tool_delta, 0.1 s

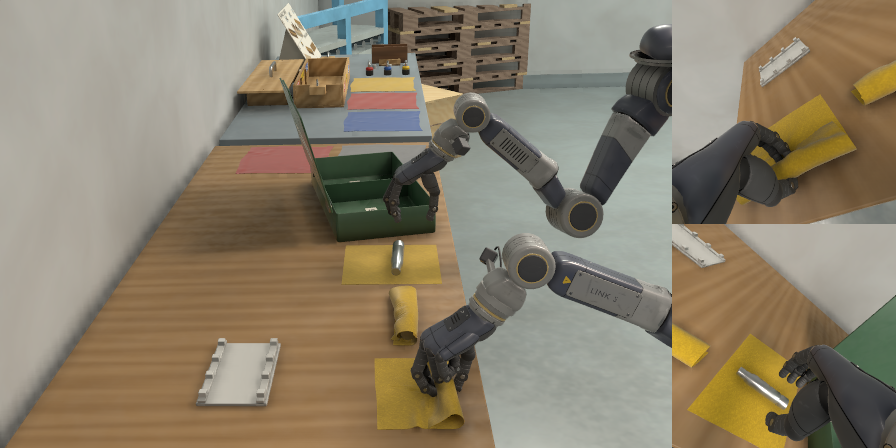R 137 590 1461, 1 100 0, -100 1 6, 50, tips 15 14 124, 21 79 126, 4 79 125, -12 80 122, -28 81 109. L 143 685 999, 0 100 0, 100 0 9, 22, tips 15 -29 125, 24 -66 126, 6 -67 125, -10 -43 56, -22 -42 51. Base. Camera 1542, -1 38 92, 100 4 0

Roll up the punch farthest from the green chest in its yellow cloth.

R500500500500500500501t500500500i500500500m500500500r500500500l501500500 L500500498498500500485t504462483i497520493m499518492r500500500l500500500 B500500500
